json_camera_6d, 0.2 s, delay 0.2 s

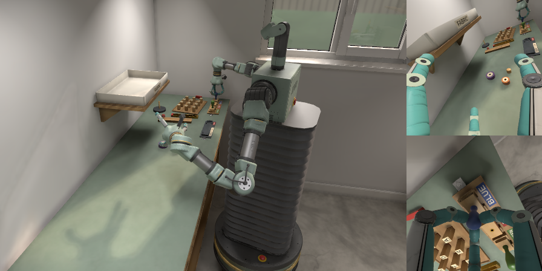R 96 -302 2227, -3 88 48, 24 47 -85, 19, tips 0 -19 131, 15 9 131, -15 9 131. L -160 -34 1371, -32 -30 90, 95 -18 27, 142, tips 0 82 147, 71 -41 147, -71 -41 147. Base. Camera 875, 2 -88 -48
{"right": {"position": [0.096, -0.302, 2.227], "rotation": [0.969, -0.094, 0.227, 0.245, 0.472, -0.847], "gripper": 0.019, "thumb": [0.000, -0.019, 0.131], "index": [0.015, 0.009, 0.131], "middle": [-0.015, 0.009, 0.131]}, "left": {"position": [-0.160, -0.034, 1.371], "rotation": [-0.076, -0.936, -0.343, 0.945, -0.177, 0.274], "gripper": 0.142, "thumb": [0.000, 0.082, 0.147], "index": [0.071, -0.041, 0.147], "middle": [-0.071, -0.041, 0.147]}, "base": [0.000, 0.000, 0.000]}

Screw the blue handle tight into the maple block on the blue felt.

{"right": {"position": [0.096, -0.300, 2.228], "rotation": [0.751, 0.332, -0.571, -0.660, 0.341, -0.669], "gripper": 0.005, "thumb": [0.000, -0.015, 0.129], "index": [0.008, 0.005, 0.127], "middle": [-0.008, 0.005, 0.127]}, "left": {"position": [-0.160, -0.034, 1.372], "rotation": [-0.077, -0.936, -0.343, 0.945, -0.178, 0.273], "gripper": 0.142, "thumb": [0.000, 0.082, 0.147], "index": [0.071, -0.041, 0.147], "middle": [-0.071, -0.041, 0.147]}, "base": [0.000, 0.000, 0.000]}
